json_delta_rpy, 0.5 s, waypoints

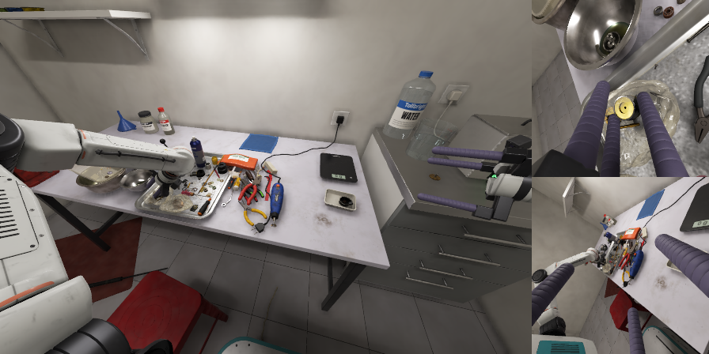R 545 -287 1053, 44 87 -24, 87 -48 -13, 116. L 548 597 781, -7 71 -71, 88 -29 -38, 42. Camera 136 19 1314, 74 17 -65, 23 -97 0

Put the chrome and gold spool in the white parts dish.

{"right": {"position": {"x": 0.0, "y": 0.1, "z": 0.1}}, "left": {"position": {"x": -0.1, "y": 2.0, "z": 0.0}, "rotation": {"roll": 0.0, "pitch": 0.1, "yaw": -0.6}}}
